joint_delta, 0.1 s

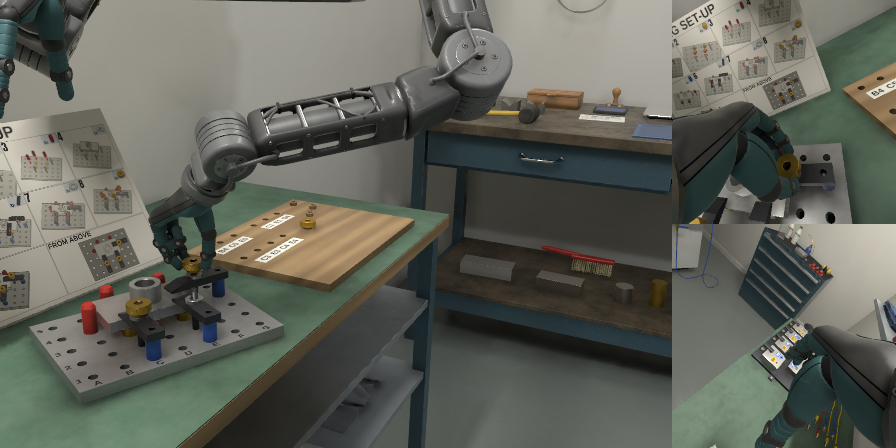R joints 47 7 -38 89 12 -93 37, 634 -48 370, 0 0 -100, 100 0 0, 96, tips 15 -12 123, 21 106 124, 4 106 125, -13 107 122. L joints 36 24 -75 90 75 -60 -48, 336 -30 88, -15 5 -99, 21 98 2, 27, tips 15 -24 124, 24 -66 125, 6 -65 126, -10 -43 56. Torso joints 553. Base. Camera 1220 391 471, -92 -21 -32, -22 97 1

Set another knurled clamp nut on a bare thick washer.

L502499499499503496495510t500505500i500493500m500491500r500501502 B500500500
